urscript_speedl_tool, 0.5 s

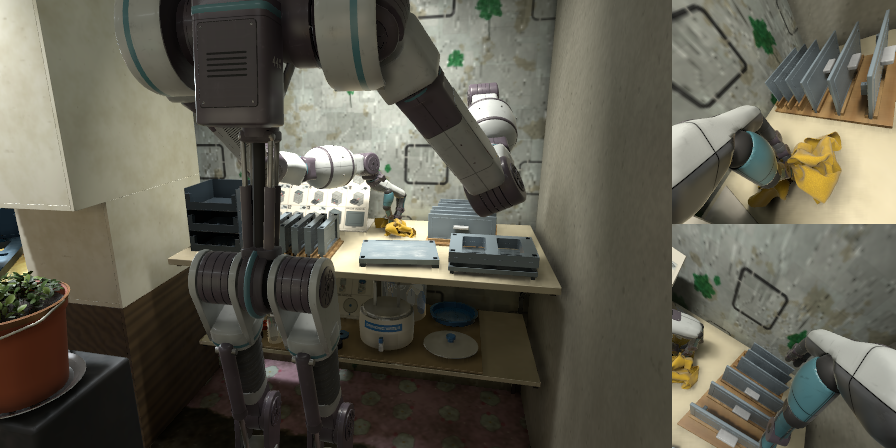R 452 235 1553, 0 100 0, 26 0 96, 119, tips 21 -14 152, 30 130 154, 6 130 155. L 207 456 1684, 1 100 -1, -84 1 -55, 0, tips 21 -47 153, 31 -64 155, 6 -62 153. Base. Camera 1253, -1 27 96, 100 3 0

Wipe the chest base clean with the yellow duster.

speedl(in_tool([0.000, 0.000, 0.000, 0.00, 0.00, 0.00]), a=5) # right
rq_move(0) # right
set_thumb([0.000, 0.000, 0.000]) # right
set_index([0.000, 0.000, 0.000]) # right
set_middle([0.000, 0.000, 0.000]) # right
speedl(in_tool([0.111, 0.041, -0.117, 0.00, 0.00, 0.00]), a=5) # left
rq_move(255) # left
set_thumb([0.000, 0.000, 0.000]) # left
set_index([0.000, 0.000, 0.000]) # left
set_middle([0.000, 0.000, 0.000]) # left
set_base([0.000, 0.000, 0.000])
